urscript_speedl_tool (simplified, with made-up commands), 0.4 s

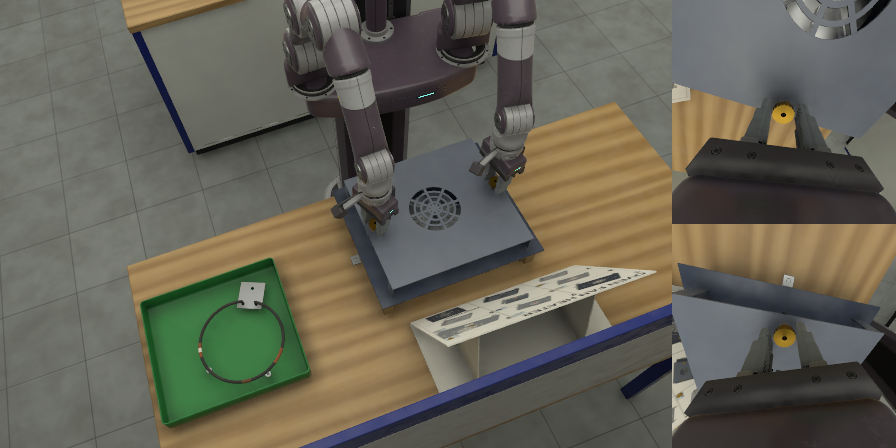R 9 1130 665, -1 100 1, -67 -1 75, 35. L 290 1130 767, 0 100 1, -49 -1 87, 35. Base. Camera 1277, -6 86 51, 100 7 0

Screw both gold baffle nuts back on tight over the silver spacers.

right: speedl(in_tool([0.000, 0.001, -0.001, 0.00, 0.00, -2.14]), a=5)
right: rq_move(160)
left: speedl(in_tool([0.000, -0.001, 0.002, 0.01, 0.01, -2.14]), a=5)
left: rq_move(160)
set_base([0.000, 0.000, 0.000])
